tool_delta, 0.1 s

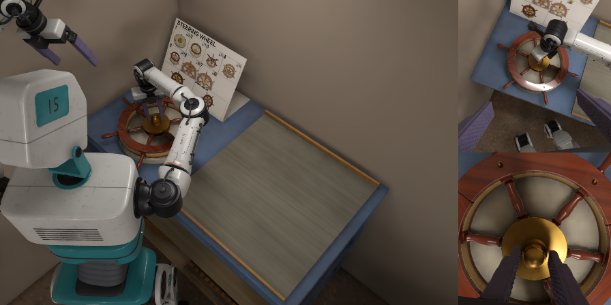R -300 1211 1094, 0 100 0, 95 0 31, 42. L -462 782 935, 25 93 27, 95 -19 -25, 128. Base. Camera 1311, 0 80 60, 100 0 0

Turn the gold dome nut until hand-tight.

R500500500500500448500 B500500500
